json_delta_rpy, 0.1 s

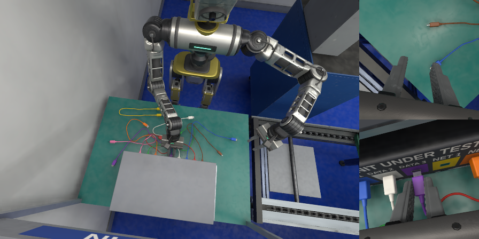R 537 -71 53, 62 1 -79, 2 -100 0, 16. L 444 314 190, 19 -28 -94, -82 -57 0, 34. Base. Camera 666 -42 971, -35 -1 -94, -14 99 4

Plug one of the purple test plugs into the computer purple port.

{"right": {"position": {"x": 4.2, "y": 0.3, "z": -0.1}, "grip": 0.00}}
